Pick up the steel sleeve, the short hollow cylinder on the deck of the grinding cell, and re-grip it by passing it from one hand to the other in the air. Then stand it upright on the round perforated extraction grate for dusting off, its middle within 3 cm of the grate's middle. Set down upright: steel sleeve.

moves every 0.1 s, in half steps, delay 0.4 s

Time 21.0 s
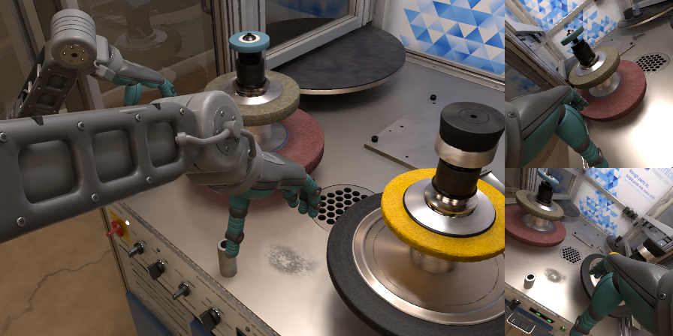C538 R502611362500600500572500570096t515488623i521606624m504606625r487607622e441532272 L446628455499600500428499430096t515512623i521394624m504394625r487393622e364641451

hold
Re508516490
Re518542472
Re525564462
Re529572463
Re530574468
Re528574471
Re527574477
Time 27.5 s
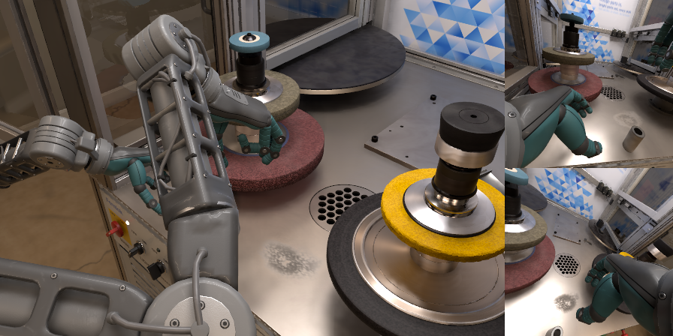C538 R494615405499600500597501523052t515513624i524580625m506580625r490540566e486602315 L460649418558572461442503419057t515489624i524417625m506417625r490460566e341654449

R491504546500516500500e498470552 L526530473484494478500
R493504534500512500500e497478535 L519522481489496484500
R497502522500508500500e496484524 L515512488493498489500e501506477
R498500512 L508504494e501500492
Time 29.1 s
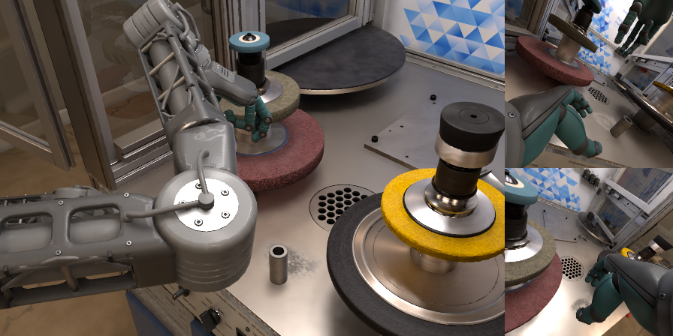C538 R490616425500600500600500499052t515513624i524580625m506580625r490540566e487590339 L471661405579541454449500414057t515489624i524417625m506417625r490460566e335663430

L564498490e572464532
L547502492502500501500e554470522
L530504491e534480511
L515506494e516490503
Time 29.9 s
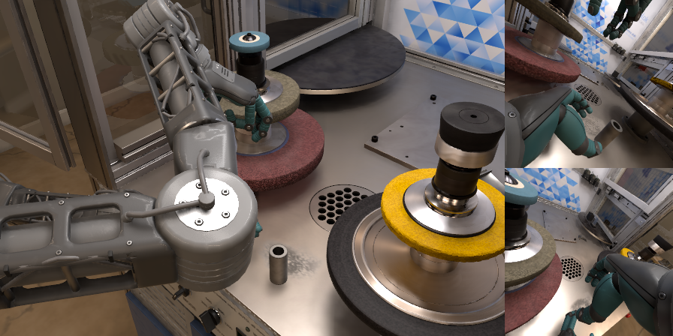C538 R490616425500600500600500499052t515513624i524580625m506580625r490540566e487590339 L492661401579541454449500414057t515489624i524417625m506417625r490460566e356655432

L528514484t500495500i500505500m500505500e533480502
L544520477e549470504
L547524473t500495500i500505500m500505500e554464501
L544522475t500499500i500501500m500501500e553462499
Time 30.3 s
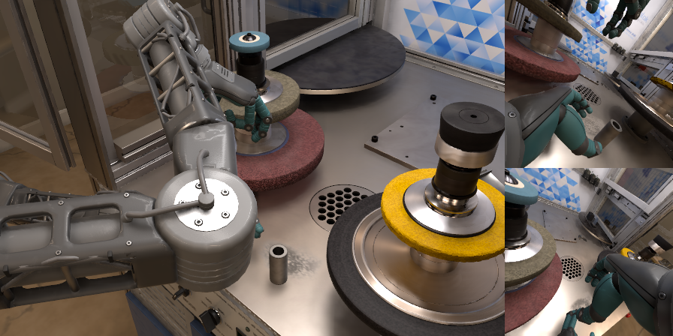C538 R490617425500600500600500499052t515513624i524580625m506580625r490540566e487590339 L492661401579541454449500414057t515489624i524417625m506417625r490460566e357654432

L536518480t500493499i500504500m500504499r500500498e544466495
L526514485t500496500i500505500m500505500r501500500e533474496
L516510490t500496500i500505500m500505500r500500501e522482497
L508504494t500497500i500505500m500504500r500500501
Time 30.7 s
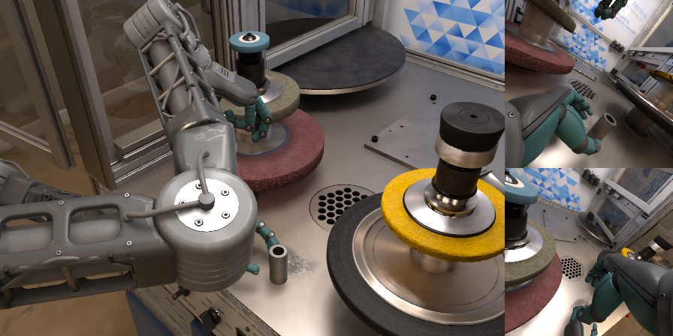C538 R490616425500600500600500499052t515513624i524580625m506580625r490540566e487590339 L500665396579541454449500414047t515484624i524422625m506422625r490460566e365649433

Lt500496500i500505500m500505500
Li500505500m500505500
Lt500496500i500505500m500505500
Lt500496500i500505500m501500500
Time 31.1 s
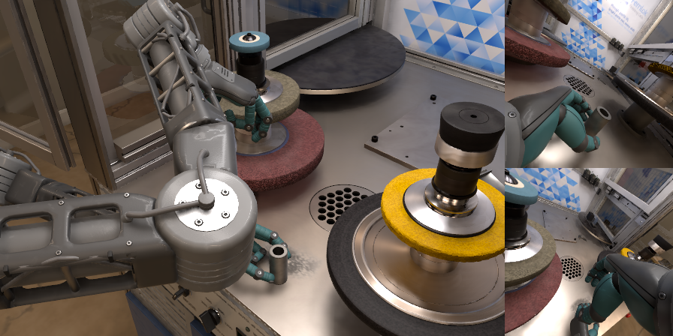C538 R490616425500600500600500499052t515513624i524580625m506580625r490540566e487590339 L505668393579541454449500414037t515480624i524427625m506427625r490460566e373643432

Lt500499500i500501500m500501500
Lt500491498i499505498m500505498r500500498
Lt501483495i498509497m499509496r500500497
Lt502479494i498511497m499510496r500500497
Lr500500497
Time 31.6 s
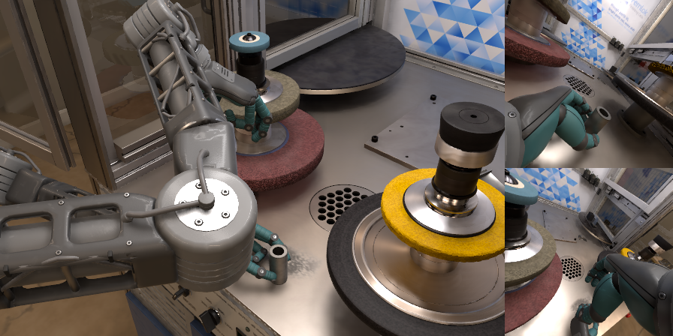C538 R490616425500600500600500499052t515513624i524580625m506580625r490540566e487590339 L505668393579541454449500414029t515476625i524433626m507431626r490460566e373643432

Lt502480494i499511497m500510497r500500497
L499496502r500500497
L499484504r500500497e503492516
L494466513500498500500e506482534
L487446525500492500500r500499497e505470554
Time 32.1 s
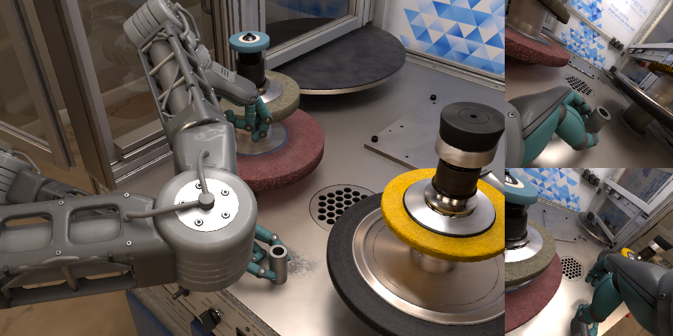C538 R490616425500600500600500499052t515513624i524580625m506580625r490540566e487590339 L505668393579541454449500414026t515474624i523433625m506433625r490460562e373643431

L476438541500484500500e506462565
L468436551500476500500e505462563
L465438556500470500500r500499499e505460554
L465440560500466500500e501470540
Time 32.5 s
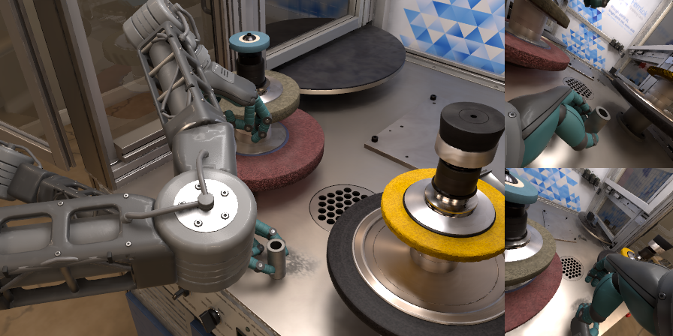C538 R490616424500600500600500499052t515513624i524580625m506580625r490540566e487590339 L504663394579541455450500413026t514474624i524434625m506433625r490460559e374641434

L465442562500466500500e499480529
L464446564500466500500e498484527
L465448560501468498500t503480494r500499499e498486520
L472454554501470498500e498490512
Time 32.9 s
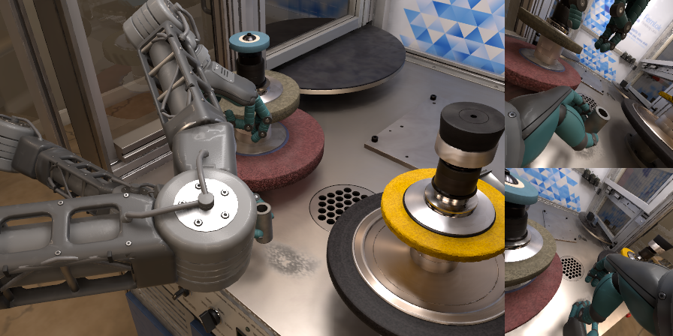C538 R490617425500600500600500499052t515513624i524580625m506580625r490540566e487590339 L498651405586541469466500406026t514474624i524434625m506433625r490458556e374634447

L478464541500476500500e500494506
L485472527500482500500e503494503
L492480516500490500500
L497488508
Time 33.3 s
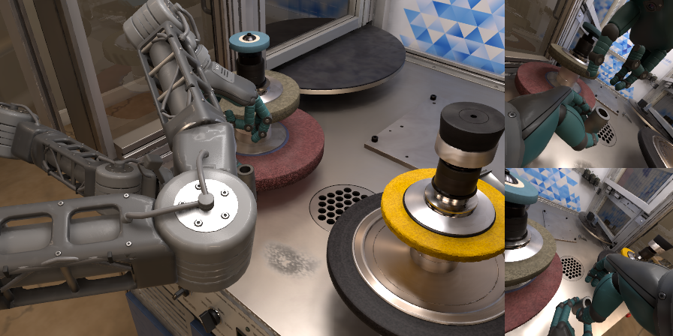C538 R490616425500600500600500499052t515513624i524580625m506580625r490540566e487590339 L492641419591541489488501401026t514474624i524434625m506433625r490457556e374630452

hold
hold
hold
R501516498501500498500t500503500i500499500m500499500e503494492 L500500500
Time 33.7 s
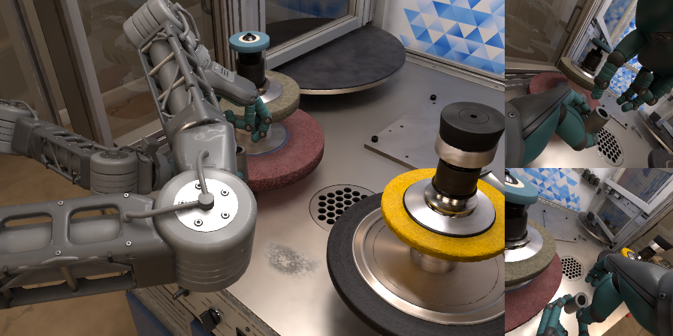C538 R490616425500600500600500499052t515513624i524580625m506580625r490540566e487590339 L489636424591541499499500400026t514474624i524434625m506433625r490457555e374629453

R499532496501500496500t500510499i499495500m500495499r500500499e504492482
R500542494502500494500t500503500i500498500m500498500r501500500e504486482 Lt504480494
R499538496t500509499i500495499m500495499r500500498e503486484
R501532498501500498500t500503500i500495500m500496500r500500501e502492494
R500518500501500498500m500496500e501500498 Le501502498
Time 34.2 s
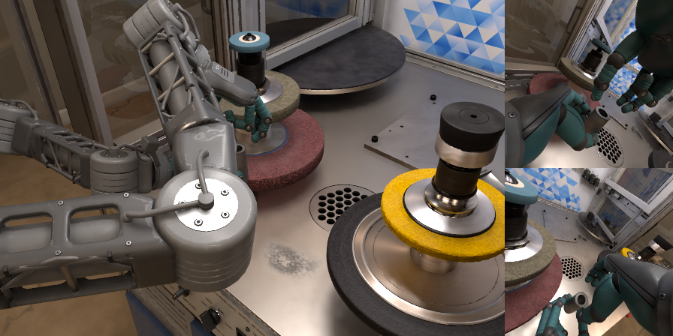C538 R490617425500600500600500500051t515514625i524580625m506580625r490540566e487590338 L489636424591541499499500400026t514474624i524434625m506433625r490457555e374629454

R502510501t500502501i500496501m500496501
Ri500495500m500496500
Rt500504500i500494500m500495500
R500500500t500505500i500494500m500495500
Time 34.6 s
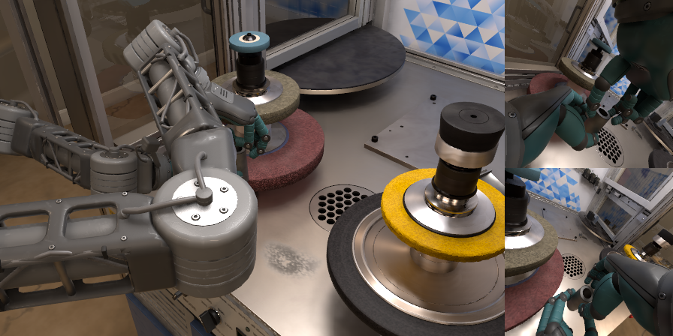C538 R490625424503600501600497500037t515523624i524574625m506575625r490540565e487587336 L489636424591541499499500400026t515474624i524434625m506433625r490457555e374630454

Rt500501500i500497500m500495500
Ri500500499m500495500
Rt500503499i500497499m500499500
Rt501512498i499493499m500497499r500500499
